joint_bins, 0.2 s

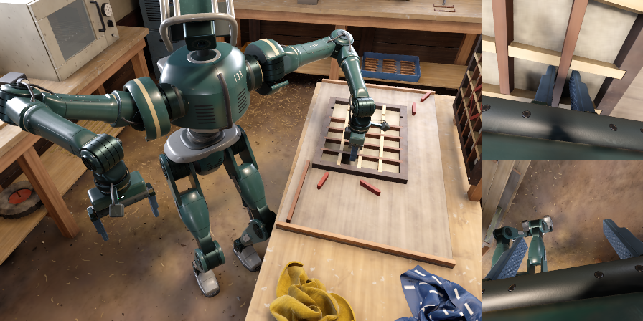R joints -8 118 17 110 -61 87 -155, 370 -388 1070, 0 0 -100, 0 -100 0, 110. L joints 101 94 -122 121 -101 73 68, 309 418 828, 0 -1 -100, 64 -77 1, 22. Torso joints 363. Base. Camera 967 -420 1715, -65 36 -67, 52 85 -5

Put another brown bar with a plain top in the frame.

128 128 128 128 128 128 128 255 129 128 129 129 129 130 128 51 128 128 128 128
